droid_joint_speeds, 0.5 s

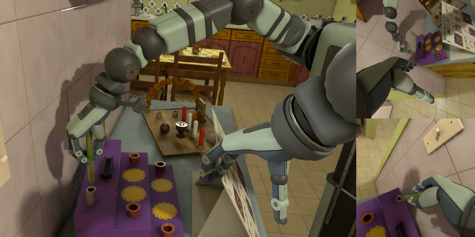R joints 117 -13 -12 58 -16 -28 18, 681 -119 260, -14 -1 -99, 99 8 -14, 6, tips 13 30 104, 18 48 105, 3 49 106, -11 43 103. L joints 141 31 19 85 -1 -52 -79, 546 205 377, 0 -1 -100, -28 96 -1, 81, tips 13 10 103, 18 -89 104, 3 -89 105, -11 -90 102. Torso joints 822. Base. Camera 770 446 614, -41 -81 -41, -91 41 8

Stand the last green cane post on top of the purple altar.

[-0.11, 0.01, 0.00, -0.05, 0.03, 0.06, -0.01, 1.00, -0.002, -0.006, 0.003, 0.000, 0.002, 0.001, 0.001, 0.000, 0.001, 0.000, 0.000, 0.000, 0.00, 0.00, 0.00, 0.00, 0.00, 0.00, 0.00, 0.00, 0.000, 0.000, 0.000, 0.000, 0.000, 0.000, 0.000, 0.000, 0.000, 0.000, 0.000, 0.000, 0.000, 0.000, 0.000, 0.000]
